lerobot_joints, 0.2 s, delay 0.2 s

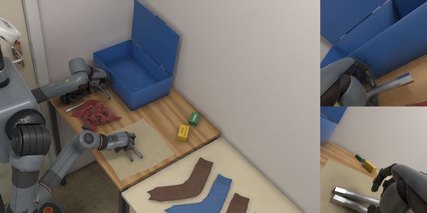R joints -22 12 -37 117 -55 -52 69, 465 -126 835, 45 -2 -89, 86 -27 44, 14, tips 17 23 108, 26 65 109, 6 43 75, -13 40 67. L joints -1 13 -16 115 -9 -77 35, 533 242 838, 5 1 -100, -96 -27 -5, 6, tips 17 -29 108, 25 -58 109, 6 -45 65, -13 -42 58. Torso joints 655. Base. Camera -135 -1134 2242, 43 57 -70, 84 -54 7
{"right_j1.pos": -22.0, "right_j2.pos": 11.7, "right_j3.pos": -37.4, "right_j4.pos": 117.3, "right_j5.pos": -55.0, "right_j6.pos": -51.5, "right_j7.pos": 68.7, "right_grip.pos": 15, "right_thumb_x.pos": 17.2, "right_thumb_y.pos": 23.4, "right_thumb_z.pos": 108.1, "right_index_x.pos": 25.6, "right_index_y.pos": 65.2, "right_index_z.pos": 108.8, "right_middle_x.pos": 5.6, "right_middle_y.pos": 43.4, "right_middle_z.pos": 74.6, "right_ring_x.pos": -13.1, "right_ring_y.pos": 40.4, "right_ring_z.pos": 66.5, "left_j1.pos": -0.8, "left_j2.pos": 13.1, "left_j3.pos": -15.5, "left_j4.pos": 115.0, "left_j5.pos": -9.5, "left_j6.pos": -77.2, "left_j7.pos": 34.8, "left_grip.pos": 6, "left_thumb_x.pos": 16.7, "left_thumb_y.pos": -29.2, "left_thumb_z.pos": 107.9, "left_index_x.pos": 24.9, "left_index_y.pos": -57.8, "left_index_z.pos": 108.8, "left_middle_x.pos": 5.6, "left_middle_y.pos": -44.9, "left_middle_z.pos": 65.4, "left_ring_x.pos": -13.5, "left_ring_y.pos": -42.4, "left_ring_z.pos": 58.1, "t1.pos": 655.3, "forward.pos": 0.0, "left.pos": 0.0, "turn_left.pos": 0.0}

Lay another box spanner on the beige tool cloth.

{"right_j1.pos": -17.7, "right_j2.pos": 13.5, "right_j3.pos": -38.4, "right_j4.pos": 126.0, "right_j5.pos": -42.6, "right_j6.pos": -65.1, "right_j7.pos": 57.6, "right_grip.pos": 11, "right_thumb_x.pos": 17.2, "right_thumb_y.pos": 27.4, "right_thumb_z.pos": 107.2, "right_index_x.pos": 25.8, "right_index_y.pos": 65.2, "right_index_z.pos": 108.9, "right_middle_x.pos": 5.6, "right_middle_y.pos": 43.5, "right_middle_z.pos": 74.7, "right_ring_x.pos": -13.3, "right_ring_y.pos": 41.0, "right_ring_z.pos": 66.2, "left_j1.pos": -0.8, "left_j2.pos": 13.1, "left_j3.pos": -15.5, "left_j4.pos": 115.0, "left_j5.pos": -9.5, "left_j6.pos": -77.2, "left_j7.pos": 34.8, "left_grip.pos": 0, "left_thumb_x.pos": 17.9, "left_thumb_y.pos": -33.4, "left_thumb_z.pos": 106.6, "left_index_x.pos": 25.0, "left_index_y.pos": -53.7, "left_index_z.pos": 106.8, "left_middle_x.pos": 5.6, "left_middle_y.pos": -45.0, "left_middle_z.pos": 65.4, "left_ring_x.pos": -13.4, "left_ring_y.pos": -42.5, "left_ring_z.pos": 58.1, "t1.pos": 655.4, "forward.pos": -0.1, "left.pos": 0.0, "turn_left.pos": 0.0}
